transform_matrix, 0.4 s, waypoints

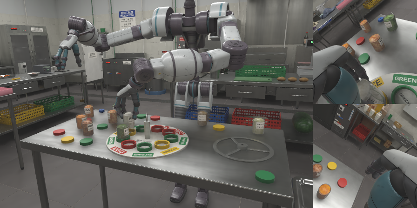R 618 -520 329, 0 0 -100, 100 0 0, 119, tips 21 -14 152, 30 130 154, 6 130 155. L 696 -131 104, 0 0 -100, 21 98 0, 45, tips 21 -23 153, 30 -88 154, 6 -88 155. Base. Camera 1666 423 445, -89 -37 -25, -38 92 -3
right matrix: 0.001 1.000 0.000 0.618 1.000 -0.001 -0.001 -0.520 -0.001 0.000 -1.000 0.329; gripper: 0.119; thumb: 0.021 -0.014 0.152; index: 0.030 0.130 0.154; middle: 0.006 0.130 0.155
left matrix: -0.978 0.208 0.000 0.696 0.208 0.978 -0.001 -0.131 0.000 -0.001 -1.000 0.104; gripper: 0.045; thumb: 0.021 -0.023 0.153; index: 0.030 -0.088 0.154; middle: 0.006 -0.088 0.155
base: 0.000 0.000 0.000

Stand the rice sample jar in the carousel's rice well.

right matrix: 0.000 1.000 0.000 0.618 1.000 0.000 0.000 -0.520 0.000 0.000 -1.000 0.328
left matrix: -0.978 0.208 0.006 0.698 0.208 0.978 0.000 -0.132 -0.006 0.001 -1.000 0.099; gripper: 0.030; thumb: 0.024 -0.058 0.144; index: 0.029 -0.066 0.148; middle: 0.006 -0.076 0.151
